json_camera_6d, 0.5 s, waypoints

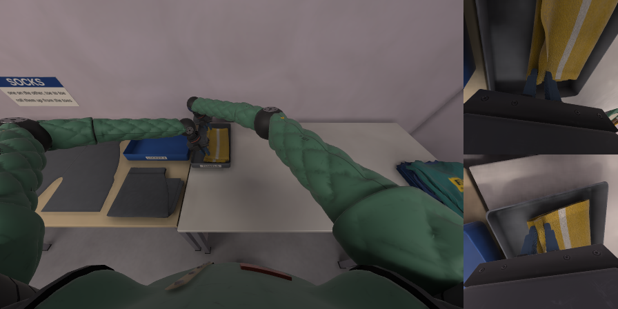R -155 -177 1048, 27 51 82, 96 -17 -21, 16. L -148 -5 899, 34 61 71, 94 -22 -26, 16. Base. Head 0 49. Camera 727, 0 -65 -76
{"right": {"position": [-0.155, -0.177, 1.048], "rotation": [-0.037, -0.844, 0.536, 0.963, -0.172, -0.205], "gripper": 0.016}, "left": {"position": [-0.148, -0.005, 0.899], "rotation": [0.001, -0.758, 0.652, 0.939, -0.223, -0.261], "gripper": 0.016}, "base": [0.000, 0.000, 0.000], "head": [0.000, 0.850]}

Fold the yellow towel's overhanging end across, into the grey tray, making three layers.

{"right": {"position": [-0.172, -0.175, 1.051], "rotation": [-0.021, -0.845, 0.534, 0.987, -0.101, -0.121], "gripper": 0.020}, "left": {"position": [-0.166, -0.002, 0.902], "rotation": [0.001, -0.757, 0.653, 0.987, -0.104, -0.122], "gripper": 0.020}, "base": [0.000, 0.000, 0.000], "head": [0.000, 0.847]}
